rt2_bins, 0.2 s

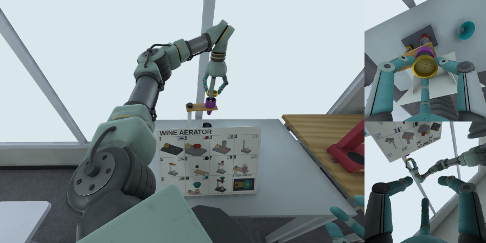R 372 -26 303, 0 100 0, -61 0 79, 60, tips 0 -38 146, 33 19 146, -33 19 147. L 528 496 274, 0 0 -100, 92 -40 0, 48, tips 0 31 146, 28 -16 146, -28 -16 146. Base. Head 56 40. Camera 73 71 606, 42 64 -65, 83 -55 0

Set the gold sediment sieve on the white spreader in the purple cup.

0 128 129 128 128 128 128 148 128 128 128 128 128 128 128 128 128 128 128 121 128 128 128 196 128 128 128 128 128 128 128 128 128 128 128 128 128 128
